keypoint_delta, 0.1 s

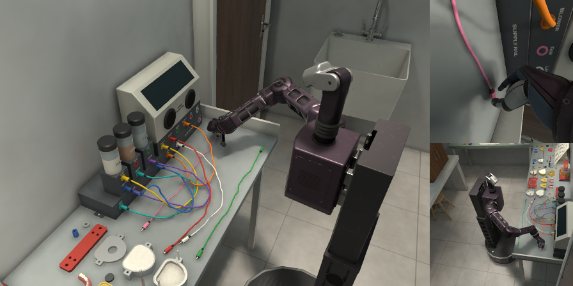R 19 989 1333, 29 76 58, -89 0 45, 10, tips 13 24 105, 13 56 106, 6 36 62, -9 34 55, -18 33 50. Base. Camera 1012, 0 62 79, 100 0 0

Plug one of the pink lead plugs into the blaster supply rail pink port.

R500510500504501499496501503t500500500i500500500m500500500r500500500l501500500
